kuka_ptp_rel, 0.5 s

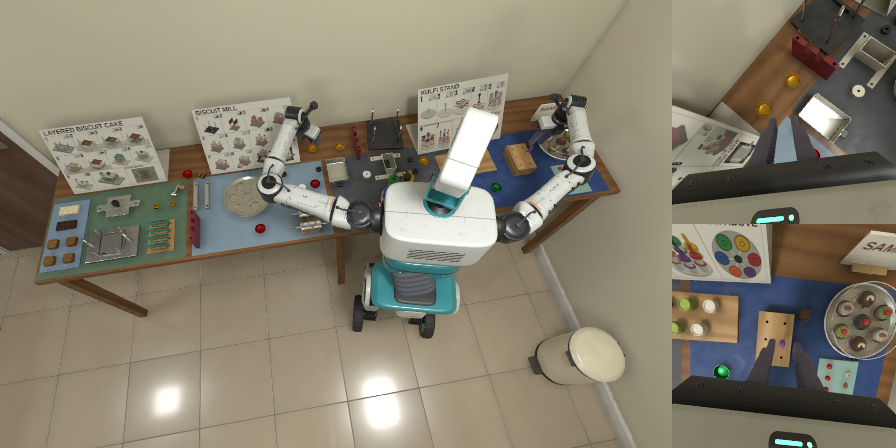R joints 105 49 -114 46 -72 80 -18, 597 -504 946, 15 3 -99, 21 -98 0, 32. L joints 103 80 -97 91 -81 75 -17, 505 456 964, 33 -18 -93, -47 -88 0, 26. Torso joints 332. Base. Camera -494 247 2175, 45 6 -89, 10 -100 -2

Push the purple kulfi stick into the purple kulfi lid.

R: PTP_REL {A1 -4.03, A2 0.52, A3 -1.16, A4 1.62, A5 0.86, A6 -5.33, A7 0.54}
L: PTP_REL {A1 -0.09, A2 0.07, A3 -0.05, A4 0.03, A5 0.00, A6 -0.14, A7 -0.06}
SET_torso({t1 0.9})
